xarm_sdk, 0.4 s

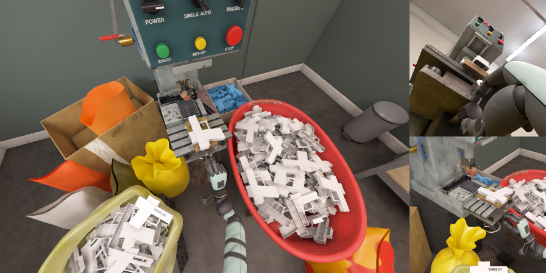R 494 -128 666, 100 -1 1, -1 -9 100, 25, tips 20 27 124, 22 69 126, 5 66 126, -12 43 56, -28 40 51. Base. Camera 264 -25 1308, 48 -18 -86, -36 -93 0
arm.set_servo_cartesian([493.8, -128.3, 666.4, 89.7, -4.9, 89.5])
arm.set_gripper_position(224)
arm.move_thumb(20.2, 26.9, 124.4)
arm.move_index(22.4, 68.7, 125.8)
arm.move_middle(5.0, 65.7, 125.5)
arm.move_ring(-11.8, 42.6, 55.8)
arm.move_little(-27.7, 39.8, 51.4)
base.move(0.0, 0.0, 0.0)

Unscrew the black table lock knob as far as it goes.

arm.set_servo_cartesian([493.5, -126.1, 666.5, 89.7, -4.9, 89.8])
arm.set_gripper_position(370)
arm.move_thumb(16.7, 18.4, 123.7)
arm.move_index(23.4, 76.3, 125.5)
arm.move_middle(5.0, 77.2, 124.5)
arm.move_ring(-11.7, 40.6, 61.8)
arm.move_little(-27.7, 37.8, 56.4)
base.move(0.0, 0.1, 0.0)
